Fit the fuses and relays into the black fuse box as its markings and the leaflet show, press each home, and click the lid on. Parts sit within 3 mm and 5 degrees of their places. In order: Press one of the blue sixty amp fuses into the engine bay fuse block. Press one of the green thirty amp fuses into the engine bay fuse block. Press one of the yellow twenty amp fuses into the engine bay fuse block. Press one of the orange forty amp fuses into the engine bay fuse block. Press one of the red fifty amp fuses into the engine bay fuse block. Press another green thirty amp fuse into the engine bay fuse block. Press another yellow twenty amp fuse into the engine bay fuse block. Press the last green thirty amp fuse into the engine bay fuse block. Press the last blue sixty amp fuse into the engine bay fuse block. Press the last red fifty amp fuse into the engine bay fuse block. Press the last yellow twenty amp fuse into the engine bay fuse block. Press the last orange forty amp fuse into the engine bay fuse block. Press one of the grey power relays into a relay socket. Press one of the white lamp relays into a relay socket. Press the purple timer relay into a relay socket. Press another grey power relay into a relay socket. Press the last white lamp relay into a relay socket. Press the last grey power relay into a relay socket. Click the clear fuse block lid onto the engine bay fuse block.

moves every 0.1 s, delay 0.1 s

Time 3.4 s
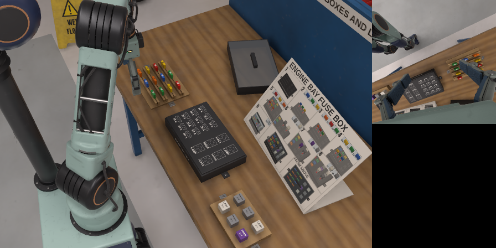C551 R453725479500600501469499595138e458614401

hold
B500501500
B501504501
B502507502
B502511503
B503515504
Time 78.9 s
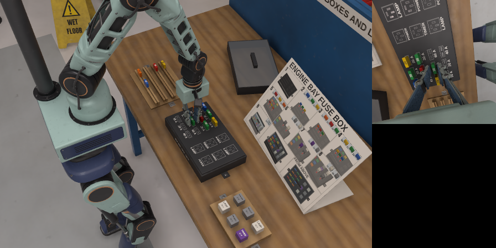C551 R503766473500600501411501454022e469619447

R492483510
R484484519
R475487529
R470492536
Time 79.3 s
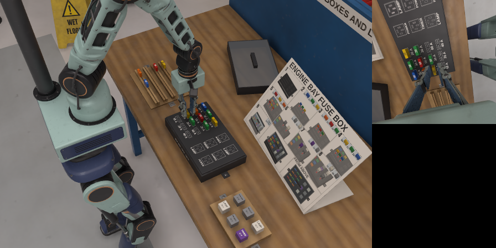C551 R496760481501600501411501454022e461614451

R468496538
R468498540
R468500539
R467501539
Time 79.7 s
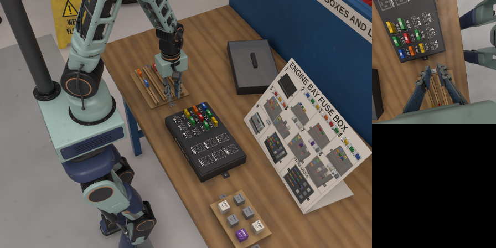C551 R482758498501600500411501454022e457613461

R467501540
R467502540
R469504538
R471505535
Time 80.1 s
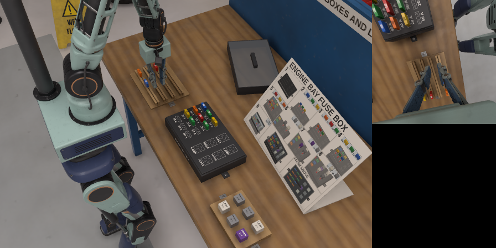C551 R467759515501600500411501454022e455614472

R475507531
R480510525
R486512518
R491512511
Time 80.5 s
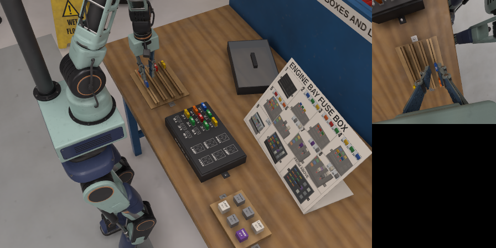C551 R458764527500600500411500454022e457617482

R496510505
R499507501
R500504500
hold
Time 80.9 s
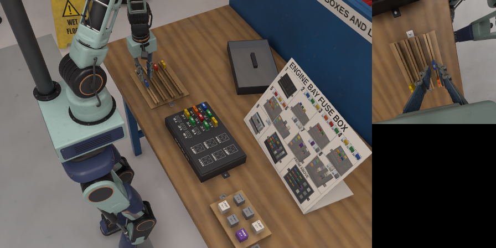C551 R457767527500600501411500454022e458619486

hold
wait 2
R499507500
R499513501
R500516501
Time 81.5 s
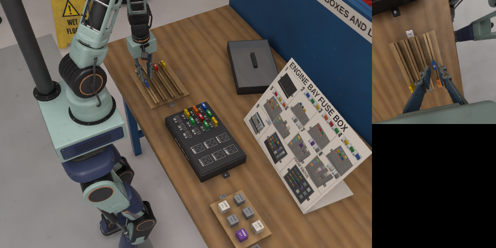C551 R457769527500600501411500454022e458620489

R500514500
R500510500
R500506500
R500503500
